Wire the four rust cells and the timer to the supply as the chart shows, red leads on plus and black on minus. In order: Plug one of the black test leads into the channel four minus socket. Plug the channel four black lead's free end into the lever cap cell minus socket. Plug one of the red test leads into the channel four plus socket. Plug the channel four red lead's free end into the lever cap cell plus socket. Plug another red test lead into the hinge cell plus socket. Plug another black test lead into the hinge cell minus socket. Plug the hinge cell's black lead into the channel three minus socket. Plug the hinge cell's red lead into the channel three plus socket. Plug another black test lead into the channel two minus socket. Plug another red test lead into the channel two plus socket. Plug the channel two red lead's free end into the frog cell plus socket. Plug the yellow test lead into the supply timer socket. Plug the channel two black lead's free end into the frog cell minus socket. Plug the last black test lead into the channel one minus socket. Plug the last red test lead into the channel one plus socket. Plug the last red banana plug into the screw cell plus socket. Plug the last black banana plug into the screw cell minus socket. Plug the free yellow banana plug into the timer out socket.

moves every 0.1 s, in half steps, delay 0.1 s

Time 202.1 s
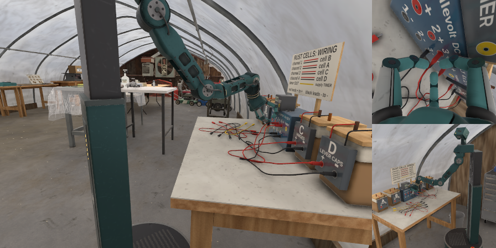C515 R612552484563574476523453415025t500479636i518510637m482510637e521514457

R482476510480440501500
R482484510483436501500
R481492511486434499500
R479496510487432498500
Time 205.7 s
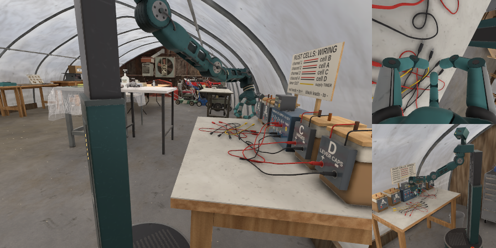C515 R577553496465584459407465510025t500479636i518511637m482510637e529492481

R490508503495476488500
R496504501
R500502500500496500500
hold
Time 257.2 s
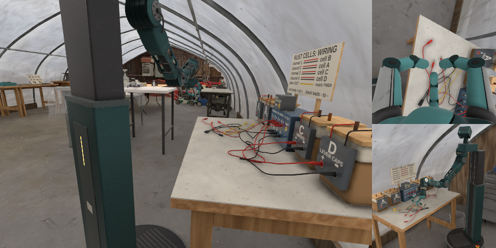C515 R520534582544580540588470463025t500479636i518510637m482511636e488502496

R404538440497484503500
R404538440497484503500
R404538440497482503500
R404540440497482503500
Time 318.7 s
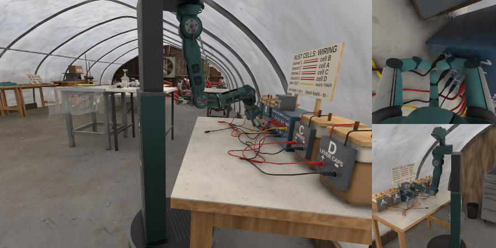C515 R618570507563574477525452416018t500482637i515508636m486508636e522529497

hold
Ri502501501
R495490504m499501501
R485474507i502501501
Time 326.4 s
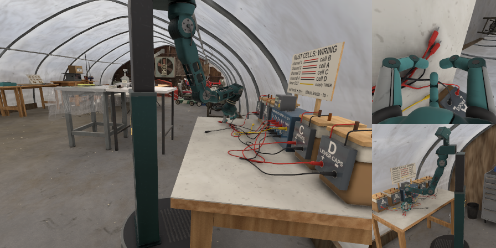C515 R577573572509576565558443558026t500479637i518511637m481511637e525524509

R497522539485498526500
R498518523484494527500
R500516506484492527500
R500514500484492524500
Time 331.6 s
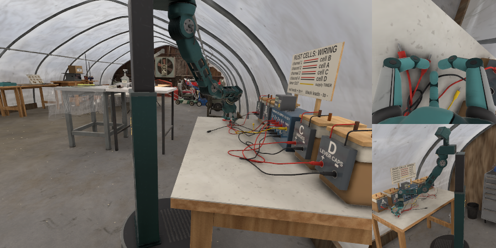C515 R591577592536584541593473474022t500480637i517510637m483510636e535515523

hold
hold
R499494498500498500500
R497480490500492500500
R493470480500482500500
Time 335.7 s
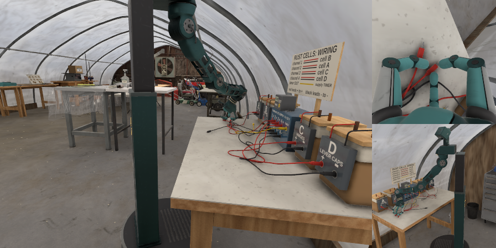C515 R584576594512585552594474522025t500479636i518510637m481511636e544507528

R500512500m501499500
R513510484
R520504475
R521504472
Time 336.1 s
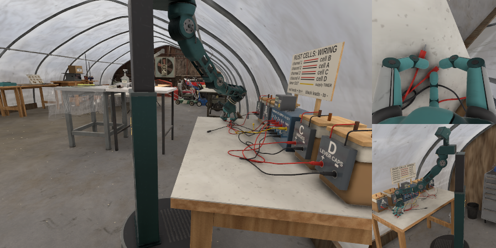C515 R585577593511585552594474522024t500479636i518510637m483510636e544506529

R519504476m499501501
hold
R500500497
hold
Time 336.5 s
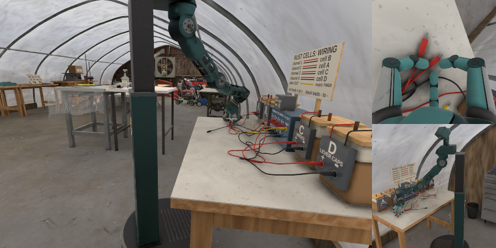C515 R588578589511585552594474522025t500479636i518510637m482510637e546506527

R498500501
hold
hold
hold
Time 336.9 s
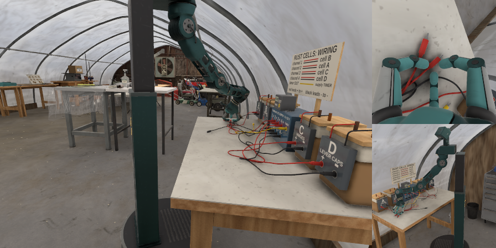C515 R588578589511585552594474522025t500479636i518510637m482510637e546506527

hold
hold
R498506501
R500514500
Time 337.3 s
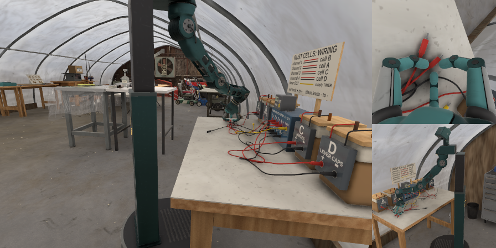C515 R588578589511585552594474522025t500479636i518510637m482510637e546506527

R500516500
R500514500
R499512498
Rt500502501i497498500m502499501
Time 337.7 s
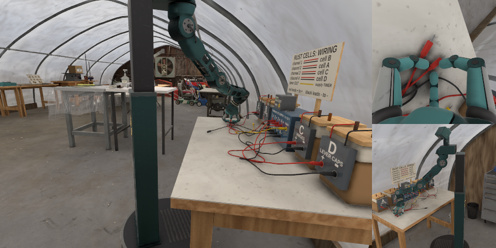C515 R588580589512585552594473522024t500480636i518510637m483510636e547505527

Rt500504501i495497500m504498501
Rt500504501
Rt500504500i495497499m504498500
Rt500504500i495497499m504498500
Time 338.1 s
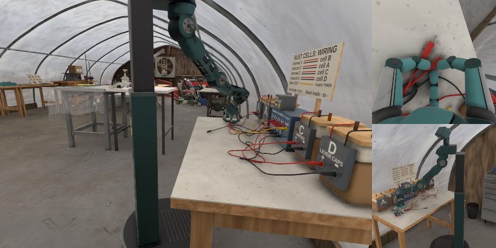C515 R588580589512585552594473522016t500484636i513508637m486508636e547505528

Rt500504500m504498500
Rt500499501i500500501
Ri501500500m504498500
hold
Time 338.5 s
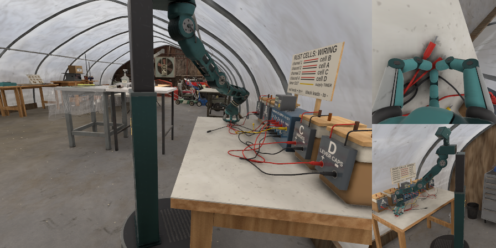C515 R588580589512585552594473522010t500486636i511506636m489506636e547505527

Rt500502499i497499499m502499499
Rt500503498i495497497m503498497
R497496503
R498484501i496498498m503498498
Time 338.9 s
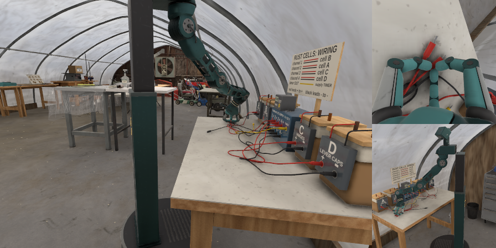C515 R588580589512585552594474522008t500486636i510506635m490506635e547505527

R498468501507500499500t500503499i497499499
R499458498513500497500t500504498i498499499m504497497
R497458497513500497500t500505498i497498499m505497497
R499466498512500498500t500505497i497498498m506496496
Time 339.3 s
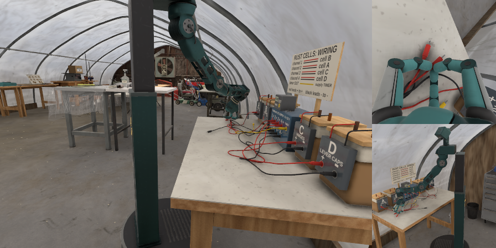C515 R588573589513581557593471521005t500487636i507504633m490506636e543509524

R502482499507500499500t500506497i497498499
R501496502i497498499m507496495
Rt500505497m507496495
hold
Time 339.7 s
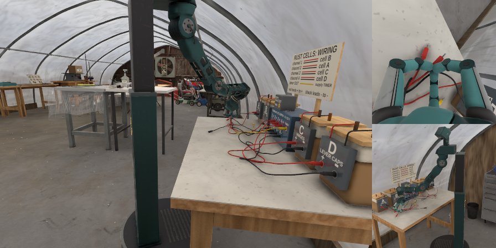C515 R588569589513579560593470519002t500489636i505503633m491505636e541512522

R500498500
hold
R502494493
R503480482500504497500
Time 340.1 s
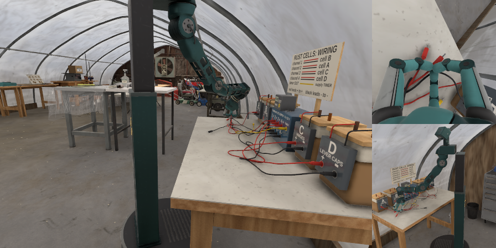C515 R588569589513579560593470519002t500489636i505503633m491505636e542512522

R505472459500514497500
R507470428500528497500
R509472406499540496500t500506496i496498498m509495494
R510474397499550493500t500507496i495497497m510494493
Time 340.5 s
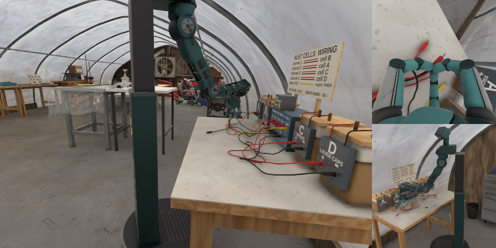C515 R590563577524578557594467505002t500489636i505503633m491505636e536517515

R513476395498558491500t500508495i494497496m511494492
R514478396496562493500i494496496
R514480399496562493500
R511480402495562491500
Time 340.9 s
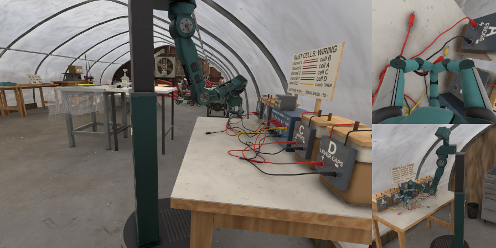C515 R593557554550577539586462465002t500489636i505503633m491505637e523526503

R511480402494562492500
R512480400492562494500
R517480399493562495500t500507495i495497497m510494493
R521480398492560497500t500508495i494497497m511494492
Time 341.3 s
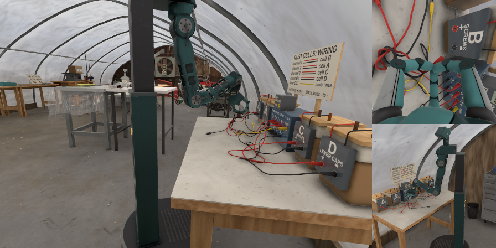C515 R596553531565576507559456432002t500489636i505503633m491505637e512529497

R529492404492554497500t500506496i496498498m508495494
R540514421493544498500m509495494
R547528441493534498500t500507495i495497497m509495493
R549530468496520498500m510494492
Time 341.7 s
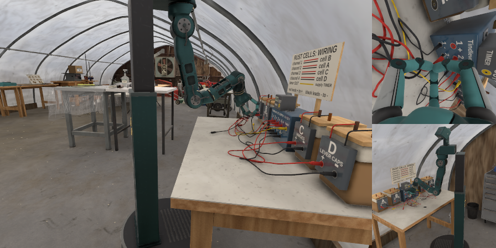C515 R604553510564574479529451418002t500489637i505503634m491505637e513529496

R543524489499508498500t500508494i493496495m511493491
R527512498t500509494m512493491
R514502501
R506500500t500506496i496498498m509495494
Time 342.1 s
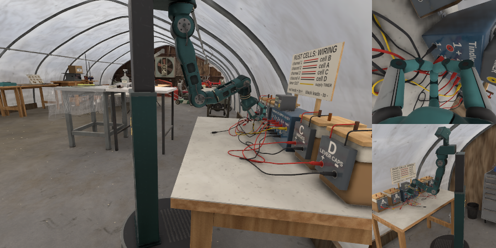C515 R611557507563573474523450417001t500489637i505503634m491505637e518528496

Rm509495493
Rt500507495i495497497
hold
hold
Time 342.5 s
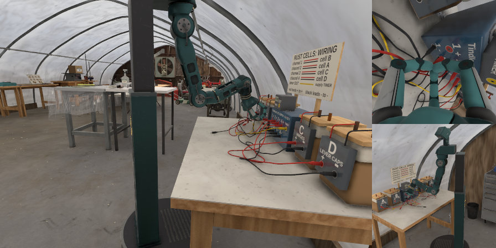C515 R612557508563573474524450417001t500489637i505503634m491505638e519528496

R508498501498496501500
R517496501500492503500
R518496500
R514500498
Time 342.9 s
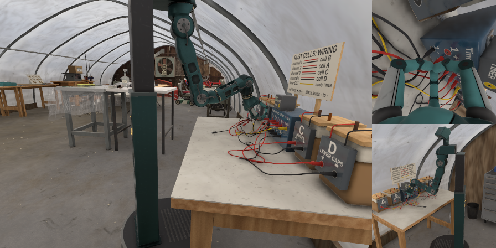C515 R614557508563574476527450418001t500489637i505503634m491505638e521527497

R512498498
R512498498
R513498497
R517498496m510494492
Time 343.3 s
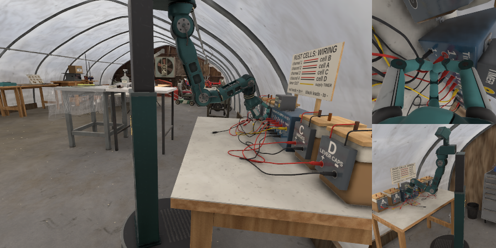C515 R616557508563574476527451418001t500489637i505503634m491505638e523526497

R520498496t500508494i494496495m511493491
R520498496t500509494i493496495m512493490
R523498496
R526498496
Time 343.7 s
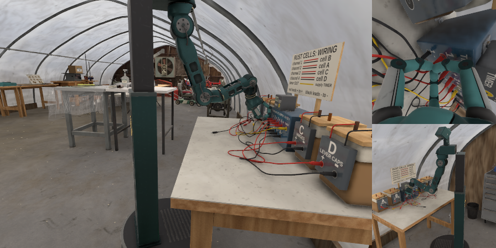C515 R618557507562575476528451418001t500489637i504502633m491505637e525526497

R530498495
R527500495
R527498495
R526498496
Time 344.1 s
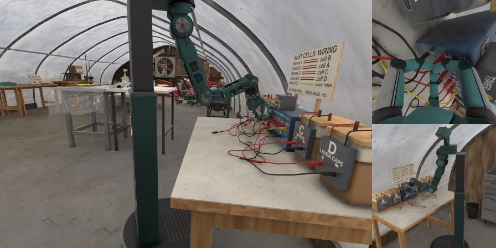C515 R619557507562575476528451418001t500489637i504502633m490506637e527525497

R519498497
R509500498
R500500500
R494500500
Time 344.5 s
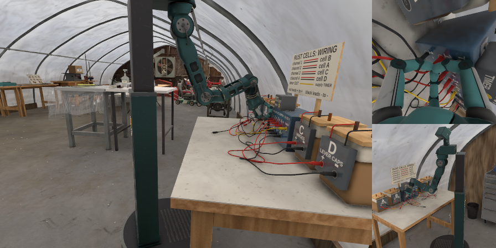C515 R619556507563574476527451418001t500489637i504502633m490506637e526525497

R493500501
Rt500507495i496498498m510494493
Rt500508494i495497496m511494492
Ri493496496m512493491
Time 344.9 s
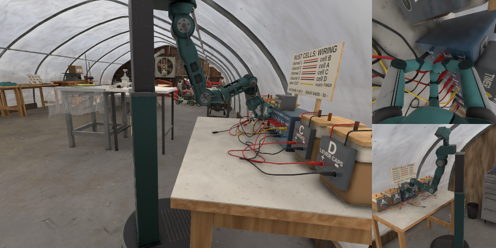C515 R619556507563574476527450417001t500489638i505503634m491505638e525526497

Rt500509494i493496495
Rt500504495i498499497m507496493
Rt500496498i507504500m498501496
Rt500490500i513507502m492505498
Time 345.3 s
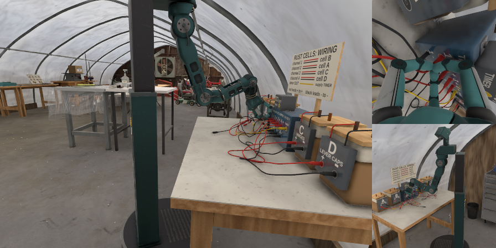C515 R619556507563574476527450417001t500489637i505503634m491505638e525526497

Rt500489501i513507503m491505499
Rt500492501m492505502
Rt500497499m496502501
Rt500500499
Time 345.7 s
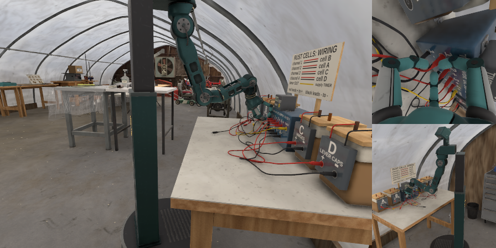C515 R618556507563574476527450418024t500479637i517510636m483510636e525526497

R500496500
R490482506
R477466517500496500500
R461460541501478502500
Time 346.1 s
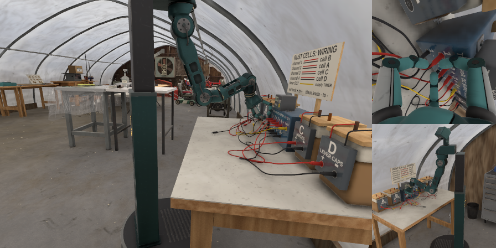C515 R616554508563574477528450418025t500479636i518510636m482510636e524526497

R452462564503460500500
R455480577504446502500
R467500581504438502500
R479510581505434503500
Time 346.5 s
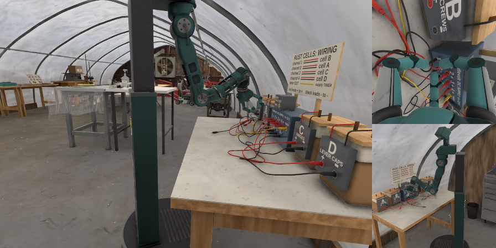C515 R607547523567575499553452430025t500479636i518510636m482510636e521527498

R485516581505434503500
R491522582507434499500
R493526585507436496500
R496528585506440498500
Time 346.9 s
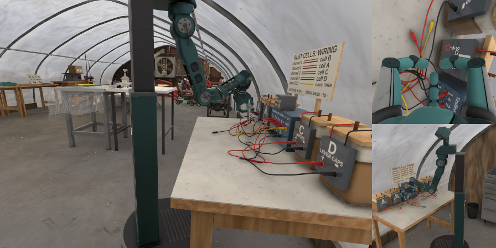C515 R604552542558574535581454462025t500479636i518510636m482511636e525526500

R498532581501446502500
R498534559498460507500
R500534537497474508500
R499522517498488507500
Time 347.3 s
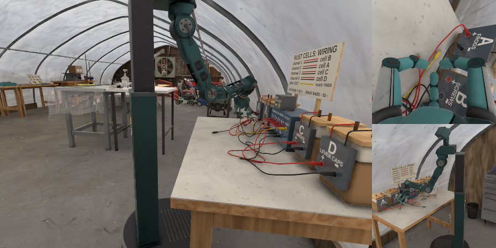C515 R603559558540575553590457493025t500479636i518510636m482511636e533521505

R500510503498496504500
hold
hold
R500500500
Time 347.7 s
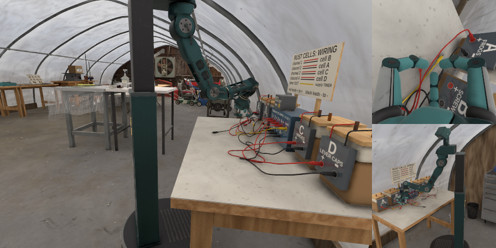C515 R603561559536576553591459496025t500479636i518510636m482511636e536520506

hold
R500502500
R503516497498494504500
R507536496495490510500
R512548498492486515500
R512554498490484516500
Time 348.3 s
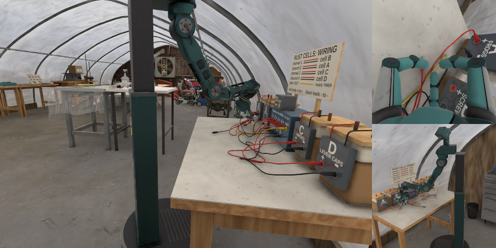C515 R603565559532578553593462501025t500479636i518510636m482511636e539518507

R510548497490484513500
R506540498493488511500
R502530499495494507500
R499522498
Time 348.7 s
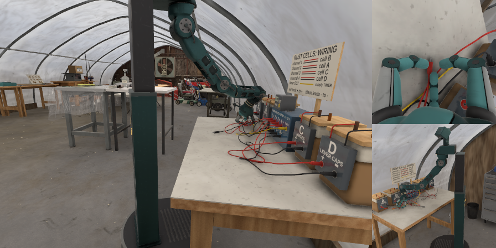C515 R605576558517584551595472513025t500479636i518510636m482511636e551509510

R499518498
R499516498
hold
R498508501
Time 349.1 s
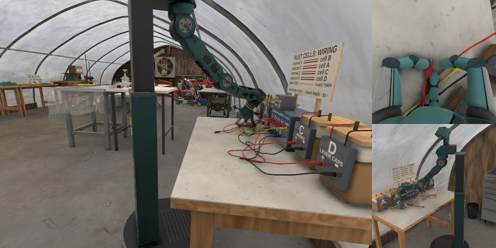C515 R605580558516585550595473514024t500479636i518510636m483510635e553506511

Rt500505500i496498500m503498501
hold
Rt500505500i496498500
Rt500499500i496497500m503498501
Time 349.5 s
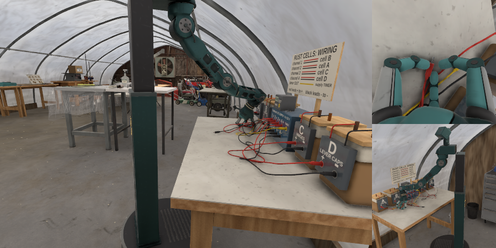C515 R605580558517585550595473515020t500482636i516509636m484509636e553506512

Ri496498500m504498501
Ri496497500
Ri496497500m504498500
Ri496497500m504498500
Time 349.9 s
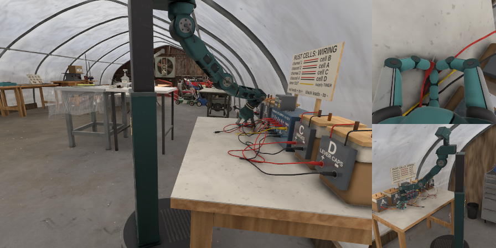C515 R606580558517585550595473514014t500482636i511507637m487508637e553506512

Ri496497500m504497500
Ri495497500m504498500
Ri500500499m504497500
Rm505497500
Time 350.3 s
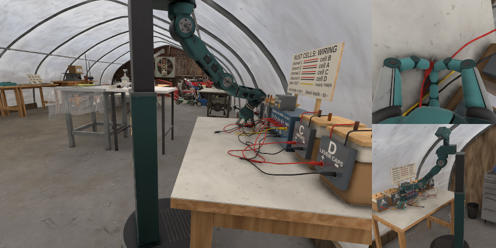C515 R606580558517585550595473514010t500481636i508505637m490506637e553506512

hold
Rm505497499
Rm505497499
Rt500502500m502499499
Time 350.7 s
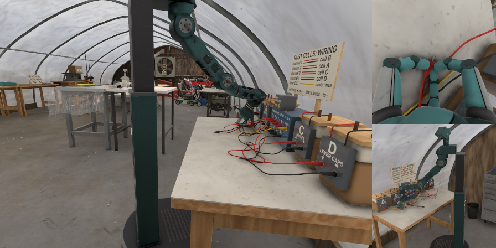C515 R606580558517585550595473514009t500481636i508505636m492504637e553506512

Rt500504499i496498498m505497496
Rt500507497i493496495m508495493
R496508501t500508496i491495494m510494492
hold
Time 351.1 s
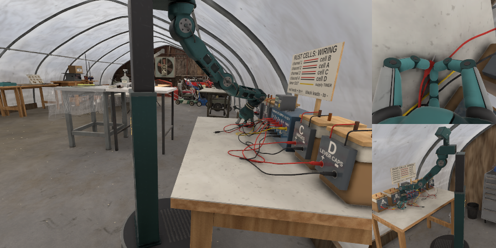C515 R605580558516585550595473514007t500481637i508504636m493504637e553506512

R496502501
R496494501m510494492
R491486508
R483480517
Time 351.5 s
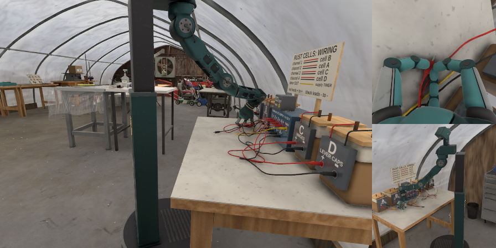C515 R605580558516585550595473515007t500481637i507504635m493504637e553507511

R476482521t500509495
R478484521t500507496i495497496m508495494
R486490514
R494496505
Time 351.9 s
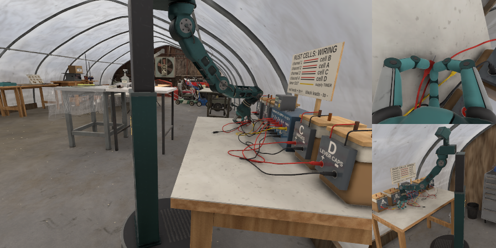C515 R601575562516585550595473514007t500481637i507504635m493504637e548511512

hold
hold
hold
R497478505503508497500
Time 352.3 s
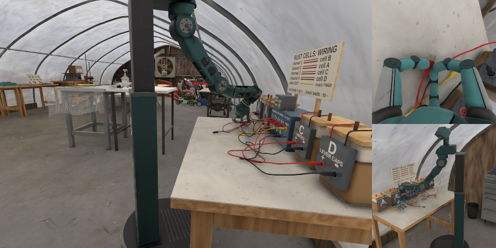C515 R600575563516585550595474514007t500481637i507504636m493504638e547511512

R488460510506518495500
R468464522505520496500
R453476532503520500500t500508495i493496495m509495492
R456488532503518503500t500508496i494497496m508495494
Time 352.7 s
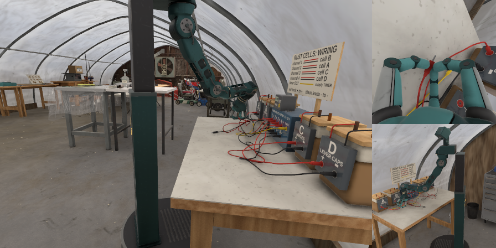C515 R596568566524583550596471502007t500481637i507504636m493504638e540517511

R465496527503514503500t500507496
R482500516
Ri495497496
R500500500
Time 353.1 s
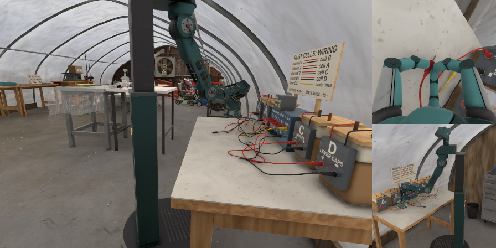C515 R590567571527583549596472493007t500481638i507504636m493504638e533520511

hold
hold
hold
R485510510498518501500
R470524523498538501500
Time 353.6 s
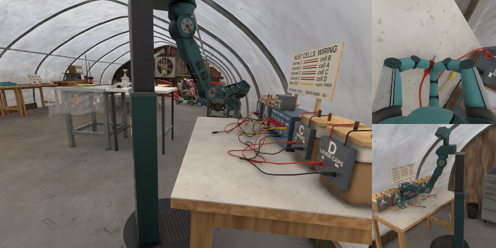C515 R589567571528583548596473492007t500481638i507504636m493504638e533520511

R458536528496552501500
R458540528497554503500
R472540519498536501500t500508495i493496495m509495492
R490538506500516500500t500509495m510494492
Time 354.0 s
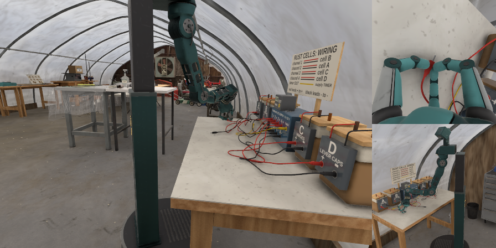C515 R581575577541585533587474459007t500481638i507504636m493504638e521525510

R500524500t500508495m509495492
Rt500507496i495497496m508495494
R499500498
hold
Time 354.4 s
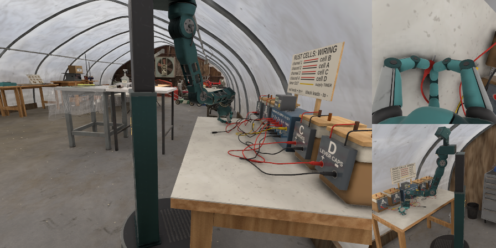C515 R581579577543585532586474456007t500481638i507504636m493504638e519526510

hold
hold
hold
hold
